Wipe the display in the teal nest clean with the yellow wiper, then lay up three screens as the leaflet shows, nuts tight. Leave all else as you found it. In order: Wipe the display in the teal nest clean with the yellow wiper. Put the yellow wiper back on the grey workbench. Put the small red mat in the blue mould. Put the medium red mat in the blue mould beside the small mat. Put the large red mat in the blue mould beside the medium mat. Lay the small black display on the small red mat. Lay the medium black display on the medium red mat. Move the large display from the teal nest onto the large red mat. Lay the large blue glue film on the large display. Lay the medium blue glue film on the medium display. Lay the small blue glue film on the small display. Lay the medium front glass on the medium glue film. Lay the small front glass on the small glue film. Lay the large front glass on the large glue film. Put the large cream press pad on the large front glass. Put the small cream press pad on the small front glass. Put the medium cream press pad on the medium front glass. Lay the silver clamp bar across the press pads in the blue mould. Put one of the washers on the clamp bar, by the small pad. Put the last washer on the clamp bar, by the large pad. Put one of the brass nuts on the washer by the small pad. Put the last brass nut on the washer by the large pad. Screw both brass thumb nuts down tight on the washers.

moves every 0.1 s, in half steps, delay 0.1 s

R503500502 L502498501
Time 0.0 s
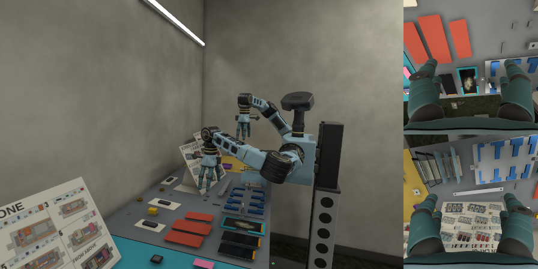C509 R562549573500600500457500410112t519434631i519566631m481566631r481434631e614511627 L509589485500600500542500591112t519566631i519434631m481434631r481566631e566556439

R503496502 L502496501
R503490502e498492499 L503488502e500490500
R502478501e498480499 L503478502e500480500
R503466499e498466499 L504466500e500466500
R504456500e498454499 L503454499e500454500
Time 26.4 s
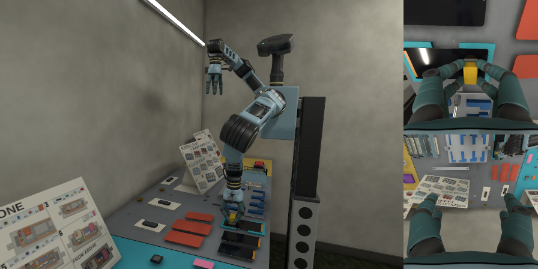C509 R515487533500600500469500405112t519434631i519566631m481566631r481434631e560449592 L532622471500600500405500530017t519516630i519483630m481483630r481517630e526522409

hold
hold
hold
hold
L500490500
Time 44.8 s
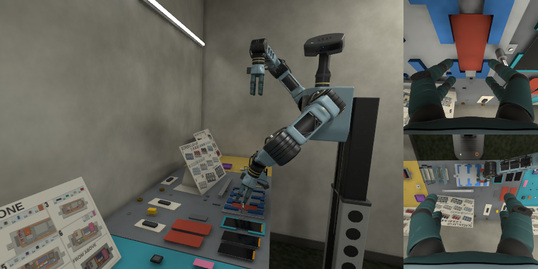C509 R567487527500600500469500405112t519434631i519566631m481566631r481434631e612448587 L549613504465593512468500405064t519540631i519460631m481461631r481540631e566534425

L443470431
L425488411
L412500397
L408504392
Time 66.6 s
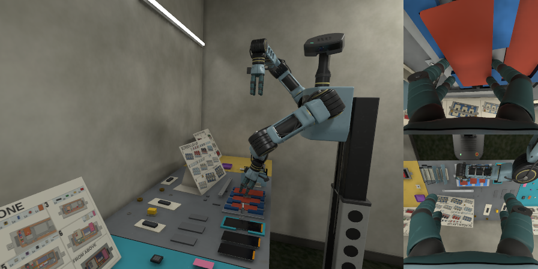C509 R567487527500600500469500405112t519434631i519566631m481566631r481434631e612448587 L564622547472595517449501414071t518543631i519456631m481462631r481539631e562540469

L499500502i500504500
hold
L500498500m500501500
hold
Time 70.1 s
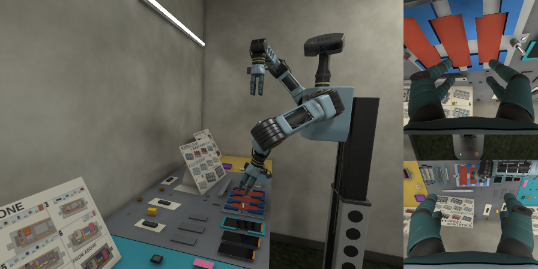C509 R567487527500600500469500405112t519434631i519566631m481566631r481434631e612448587 L555606506470594516455501411061t518539631i519461631m481462631r481539631e558525431

L478508364499492502500
L478506364499492502500
L478506364499492502500
L478506364499492502500
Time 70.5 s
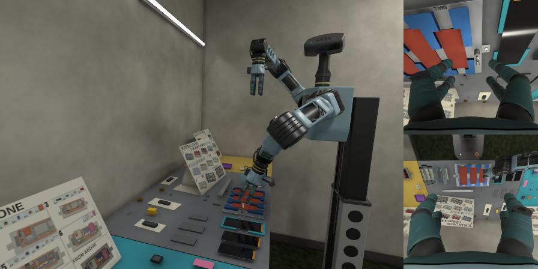C509 R567487527500600500469500405112t519434631i519566631m481566631r481434631e612448587 L551607487468594515458501409061t518539631i519461631m481462631r481539631e568518412

L478506364
L478506364499492502500
L478506364
L478506364499492502500
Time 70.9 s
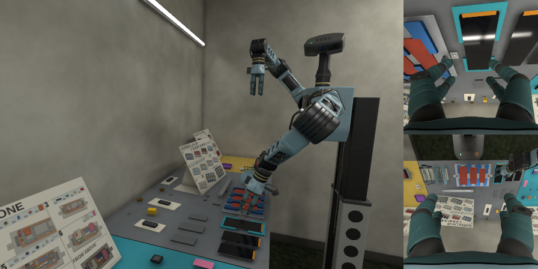C509 R567487527500600500469500405112t519434631i519566631m481566631r481434631e612448587 L547609462467594514462500407061t518539631i519461631m481462631r481539631e581511398

L476506363499492502500
L476506363499492502500
L478506364499492502500
L479504367
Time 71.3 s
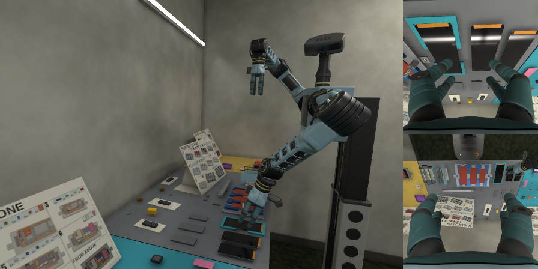C509 R567487527500600500469500405112t519434631i519566631m481566631r481434631e612448587 L543610440467593512466500406061t518539631i519461631m481462631r481539631e593504392

L481504379501494503500e546478485
L482502397e536484491
L486502422499494502500e524490495
L490500446e514496496
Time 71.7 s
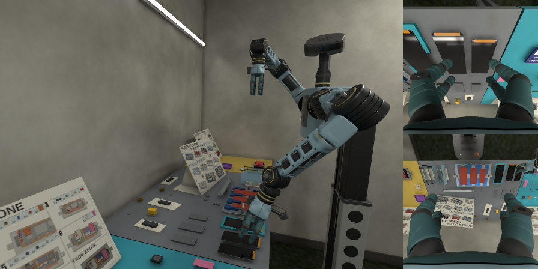C509 R567487527500600500469500405112t519434631i519566631m481566631r481434631e612449587 L540611424466593512468500405061t518539631i519461631m481462631r481539631e600501390

hold
L500498488
L502498497
hold
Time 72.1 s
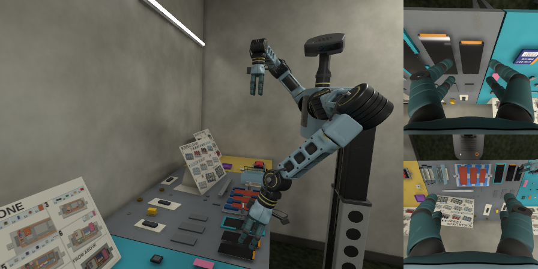C509 R567487527500600500469500405112t519434631i519566631m481566631r481434631e612449587 L540611421465593511469500405061t518539631i519461631m481462631r481539631e601501389

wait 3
L492506505
L481518509
L458536517
L442550519500502500500
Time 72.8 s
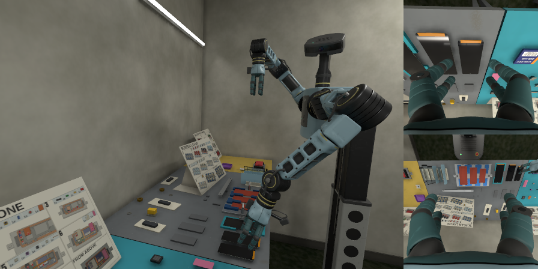C509 R567487527500600500469500405112t519434631i519566631m481566631r481434631e612449587 L537614421465593511469500405061t518539631i519461631m481462631r481539631e597503391

L442556519
L455554517
L475544511
L490530506
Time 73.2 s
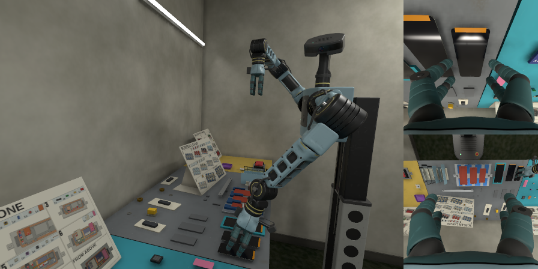C509 R567487527500600500469500405112t519434631i519566631m481566631r481434631e612449587 L528623424466593512468500405061t518539631i519461631m481462631r481539631e586509395

L498516503
L502508501
hold
hold
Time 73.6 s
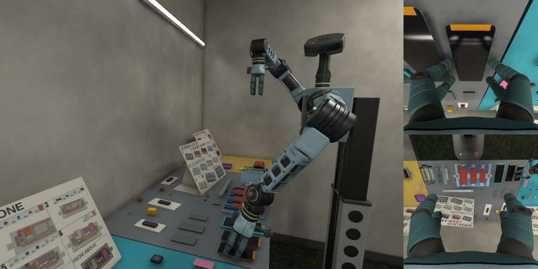C509 R567487527500600500469500405112t519434631i519566631m481566631r481434631e612449587 L528625424466593512468500405061t518539631i519461631m481462631r481539631e585510396

L502502501
hold
Lt501500501
hold
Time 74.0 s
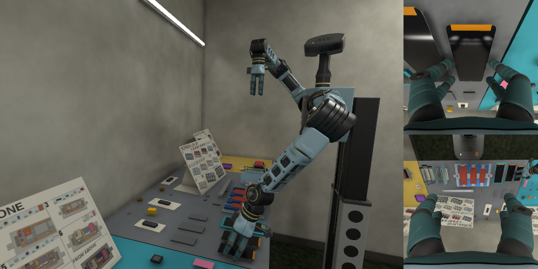C509 R567487527500600500469500405112t519434631i519566631m481566631r481434631e612449587 L528625424466593512468500405061t518539631i519462631m481462631r481539631e585510396

hold
L502502501t500495500i500505500m500505500r500495500
hold
Lm500505500r500495500
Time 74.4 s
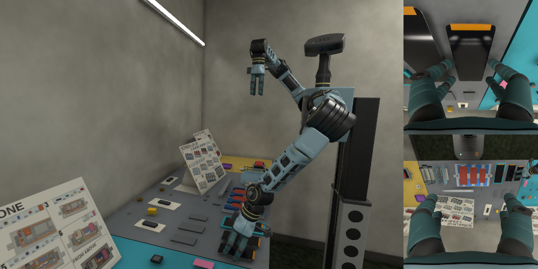C509 R567487527500600500469500405112t519434631i519566631m481566631r481434631e612449587 L528625424466593511468500405058t518537631i519463631m481465631r481535631e585510396

Lt500495500i500505500m500503500r500496500
Lt500499500i500502500r500498500
Lt500497500i500504500m500504500r500497500
Li500504500
Lr500497500
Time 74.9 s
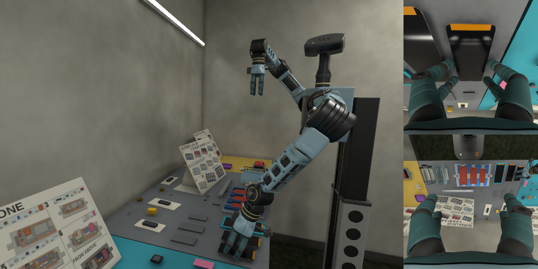C509 R567487527500600500469500405112t519434631i519566631m481566631r481434631e612449587 L528625424466593511468500405056t518536631i519464631m481470631r481531631e585510396

L502496501t500497500i500505500
L502484501
L502460501t500496500m500502500r500498500
L502432504m500502499r500498499
L507420516i500504499
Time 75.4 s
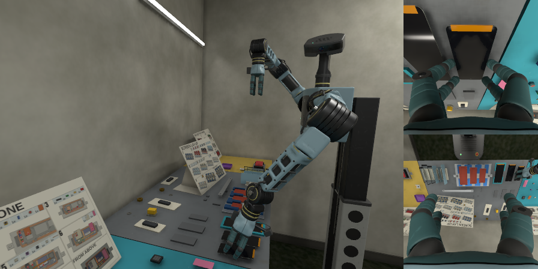C509 R567487527500600500469500405112t519434631i519566631m481566631r481434631e612449587 L528620424466593511468500405053t518534631i519465631m481471631r481529631e588508394

L515426537i500505500
L523444567
L530464599
L536478621
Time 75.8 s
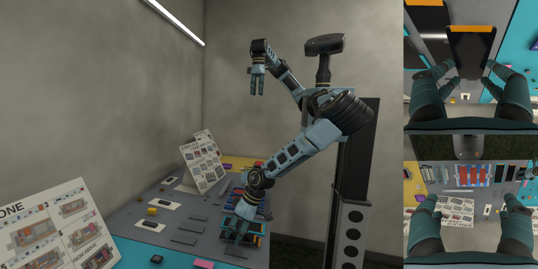C509 R567487527500600500469500405112t519434631i519566631m481566631r481434631e612449587 L530610431465593511468500405052t518534631i519466631m481472630r481528630e592505392

L539484635
L543486639
L543486639500500500500e436528537
L543488639501500498500e425528549
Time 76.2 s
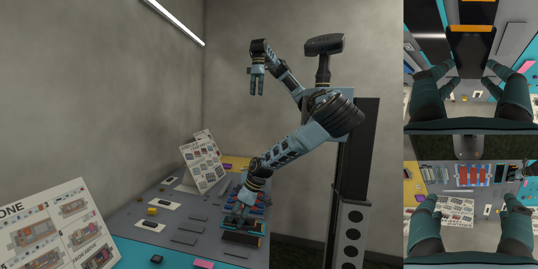C509 R567487527500600500469500405112t519434631i519566631m481566631r481434631e612449587 L536608454466593511468500405052t518534631i519466631m481472630r481528630e585509396

L543488639e421534560
L543488639
L543488639
L543490639
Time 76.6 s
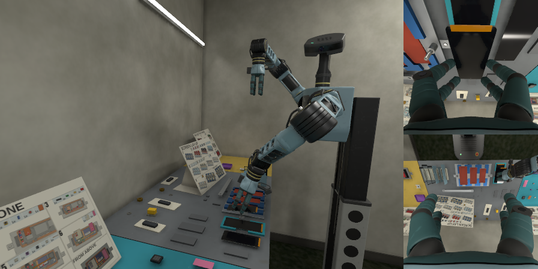C509 R567487527500600500469500405112t519434631i519566631m481566631r481434631e612448587 L542606474466593511469500405052t518534631i519466631m481472630r481528630e572515406

L543492639
L542502629501502498500
L538516613e451546603
L529538584
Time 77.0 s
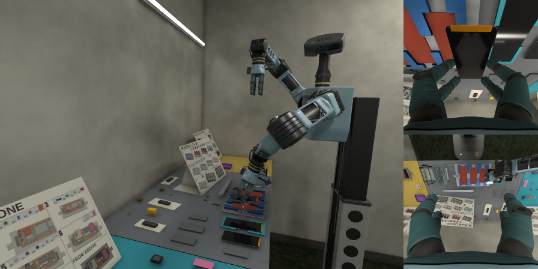C509 R567487527500600500469500405112t519434631i519566631m481566631r481434631e612448587 L548606496467594511468500405052t518534631i519466631m481472630r481528630e561523422

L518560552500500500500
L510566527
L506558510
L503538502
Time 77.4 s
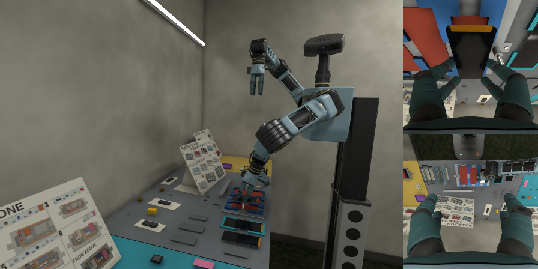C509 R567487527500600500469500405112t519434631i519566631m481566631r481434631e612448587 L551615504467594511468500405052t518534631i519466631m481472630r481528630e560529431

L502520501
L503508499
hold
hold
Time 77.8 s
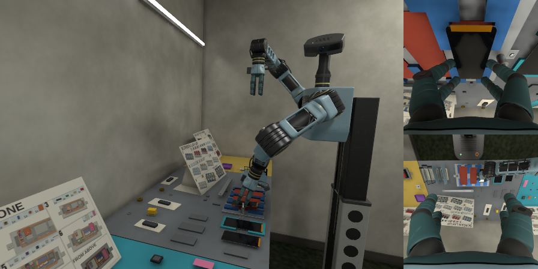C509 R567487527500600500469500405112t519434631i519566631m481566631r481434631e612449587 L551619505467594511468500405052t518534631i519466631m481472630r481528630e560531432

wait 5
L500502500502500504500
L501508498503500506500
L501512498504500509500
L501516498
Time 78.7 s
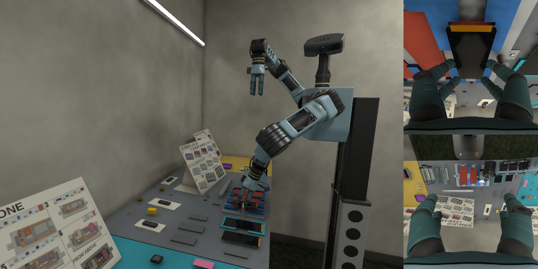C509 R567487527500600500469500405112t519434631i519566631m481566631r481434631e612449587 L551620504465593512468501405052t518534631i519466631m481472630r481528630e561531431

L503512499
L503506502501500503500
L502502504
hold
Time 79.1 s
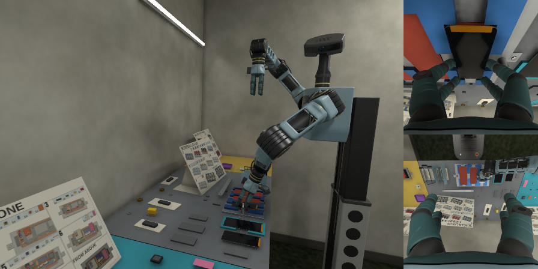C509 R567487527500600500469500405112t519434631i519566631m481566631r481434631e612449587 L551622504463592513468501405052t518534631i519466631m481472630r481528630e561533432

L499500502
hold
hold
hold
hold
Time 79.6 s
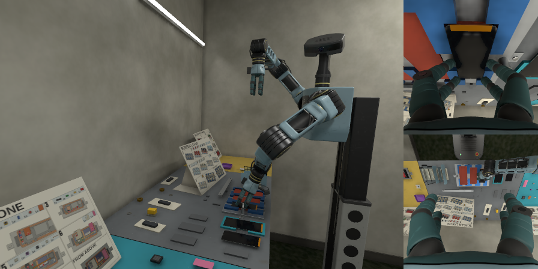C509 R567487527500600500469500405112t519434631i519566631m481566631r481434631e612449587 L550622504463592513468501405053t518534631i519465632m481472630r481528630e561533432

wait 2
Lt500499500i500502500
Lt499500500i500501500
Lt500502500i500498500m500498500r500502500
Lt500504500i500496500m500495500r500505500
Li500496500m500494500r500506500
Lt500501500i500498500m500493501r500507501
L502498501m500494501r500506501
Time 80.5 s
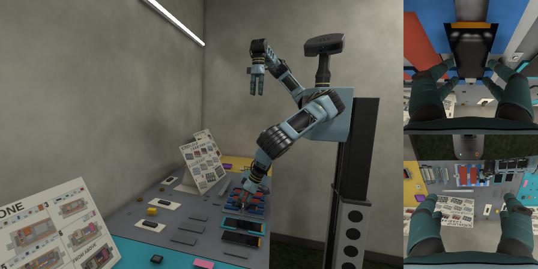C509 R567487527500600500469500405112t519434631i519566631m481566631r481434631e612449587 L550622504463592513468501405060t518538631i519462632m481467631r481533631e561533432

hold
hold
Lt501500500
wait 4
L502484501
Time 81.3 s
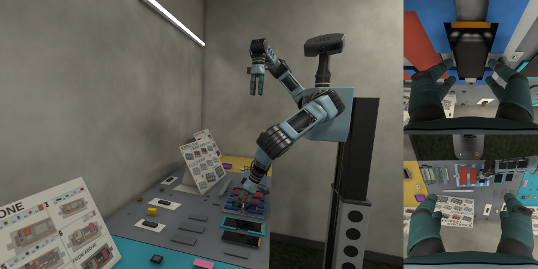C509 R567487527500600500469500405112t519434631i519566631m481566631r481434631e612449587 L550622505463592513468501405059t519538631i519462632m481463631r481537631e561533432

L502466501
L501440498
L502422492t500505500i500495500m500494500r500506500e492460474
L501428470
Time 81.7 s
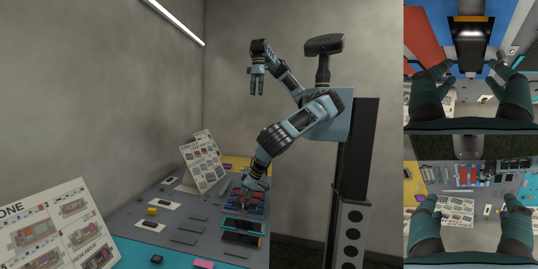C509 R567487527500600500469500405112t519434631i519566631m481566631r481434631e612448587 L550612504462592514468501405064t519540632i519460632m481460631r481540631e560529429

L500448442498500499500
L497474407
L495492379498498496500
L495502362
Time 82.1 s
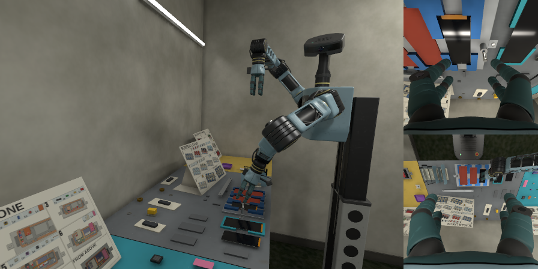C509 R567487527500600500469500405112t519434631i519566631m481566631r481434631e612448587 L549608492463592513468501405069t519542631i519457632m481457631r481543631e565522417

L495506355498498496500
L496508354498500496500
L495508355498500496500
L495508355
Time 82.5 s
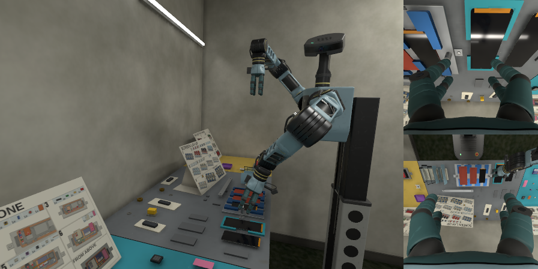C509 R567487527500600500469500405112t519434631i519566631m481566631r481434631e612448587 L548609468466593512468501405069t519542631i519457632m481457631r481543631e578513401

L494508357
L494506369497498498500
L496506384
L498504413
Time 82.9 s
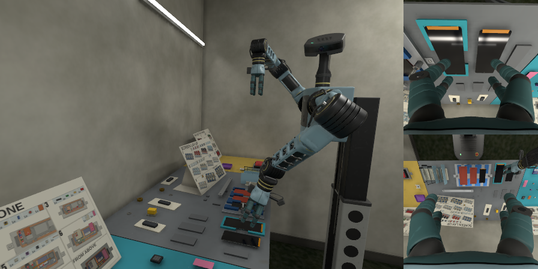C509 R567487527500600500469500405112t519434631i519566631m481566631r481434631e612448587 L547611447467594511469500405069t519542631i519457632m481457631r481543631e592506392

L498502441498500499500
L499500469
hold
hold
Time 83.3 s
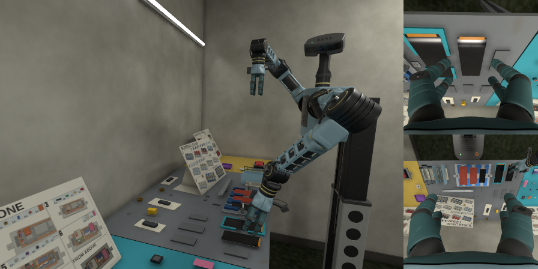C509 R567487527500600500469500405112t519434631i519566631m481566631r481434631e612448587 L547611439467594511469500405069t519542631i519457632m481457631r481543631e596503391

L503498499
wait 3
L492508505
L481518509
L458536517
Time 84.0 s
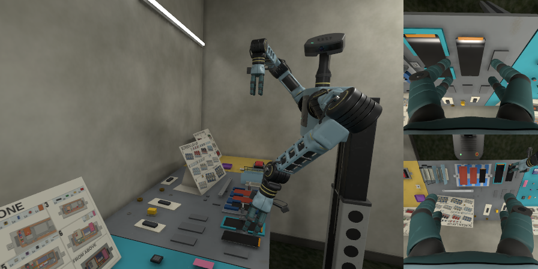C509 R567487527500600500469500405112t519434631i519566631m481566631r481434631e612448587 L546612439467594510469500405069t519542631i519457632m481457631r481543631e594504392

L443550522500502500500
L443558522
L457556519e438536538
L475544511
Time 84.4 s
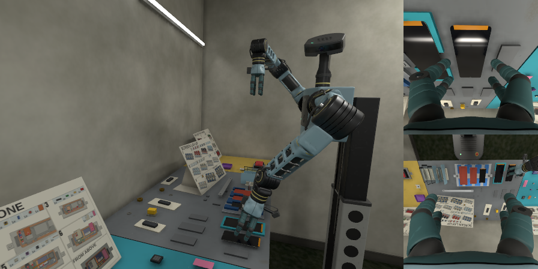C509 R567487527500600500469500405112t519434631i519566631m481566631r481434631e612448587 L537620442468594511468500405069t519542631i519457632m481457631r481543631e584511397

L490530506
L499516502
hold
hold
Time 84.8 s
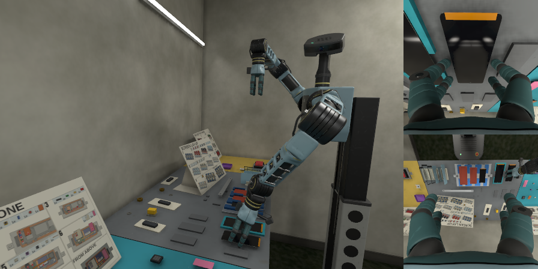C509 R567487527500600500469500405112t519434631i519566631m481566631r481434631e612448587 L535625443467594511468500405069t519543631i519457632m481457631r481543631e581512399

hold
hold
hold
Li500499500
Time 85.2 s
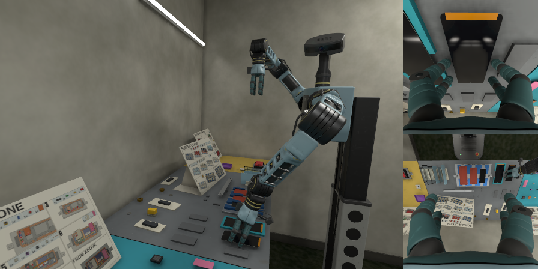C509 R567487527500600500469500405112t519434631i519566631m481566631r481434631e612448587 L535625443468594511468500405069t519543631i519458631m481457631r481543631e581512399

Lt500496500i500504500m500505500r500496500
hold
Lr500496500
Lt500495500m500504500r500496500
Li500505500
Lt500499500i500501500m500501500r500500499
Lt500498500i500504500m500504500r500496500
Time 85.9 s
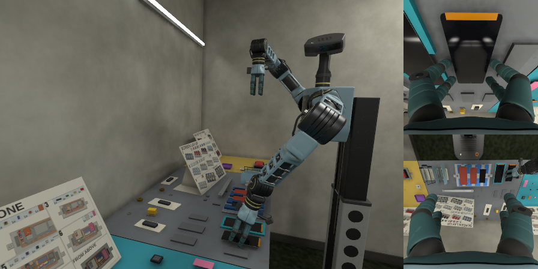C509 R567487527500600500469500405112t519434631i519566631m481566631r481434631e612448587 L535625443468594511468500405065t519540631i519458631m481463631r481537631e581512399

hold
Lt500497500i500504500
Li500505500r500498500
L503494499
L502482501
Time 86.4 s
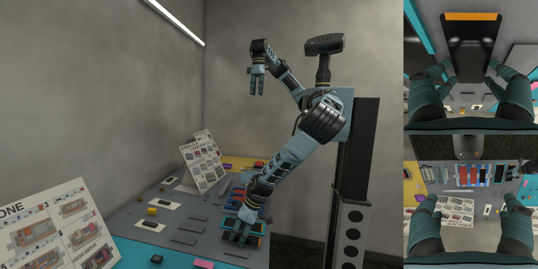C509 R567487527500600500469500405112t519434631i519566631m481566631r481434631e612448587 L535625443468594511468500405062t519539631i519460631m481467631r481534631e581512399

L502458501t500496500i500505500m500502500r500498500
L502428504
L503416518
L502422543
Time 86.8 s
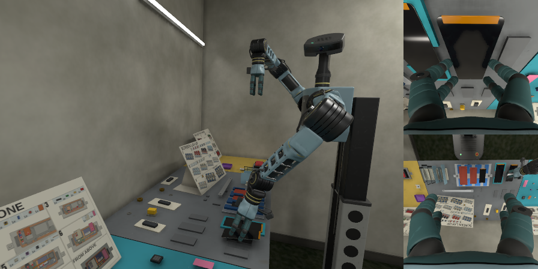C509 R567487527500600500469500405112t519434631i519566631m481566631r481434631e612448587 L535616443467594511468500405061t519538631i519461631m481468631r481532631e585508396

L502438575t500498500i500504500
L500456607i500503500
L498466629m500499500r500501500
L501472640
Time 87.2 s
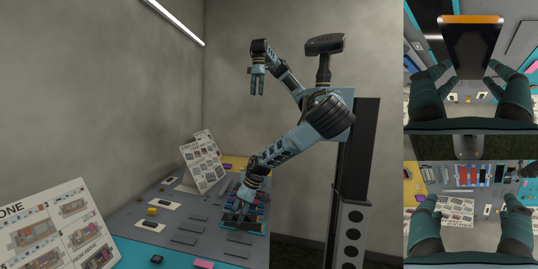C509 R567487527500600500469500405112t519434631i519566631m481566631r481434631e612448587 L535608457467594511468500405061t519538631i519461631m481468631r481532631e581509398

L505474645i500502500e417530570
L511476646502500501500e416528580
L522480643i500504500e418528591
L535488641501500503500i500505500m500501500r500499500
